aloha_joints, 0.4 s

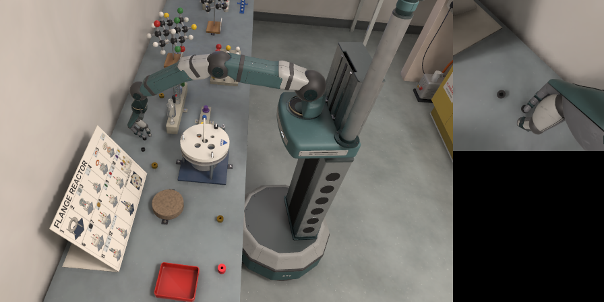R joints 11 76 48 49 0, 702 -105 29, -49 9 -87, 85 -16 -49, 7, tips 15 31 125, 15 62 125, 7 44 75. Torso joints 700. Base. Camera 487 1014 1173, -9 -66 -74, -100 7 5
[0.186, 1.323, 0.832, 0.858, 0.002, 0.07, 0.015, 0.031, 0.125, 0.015, 0.062, 0.125, 0.007, 0.044, 0.075, 0.700, 0.000, 0.000, 0.000]

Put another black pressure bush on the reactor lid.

[0.171, 1.337, 0.809, 0.871, 0.003, 0.09, 0.015, 0.031, 0.124, 0.014, 0.067, 0.125, 0.007, 0.044, 0.075, 0.700, 0.000, 0.000, 0.000]
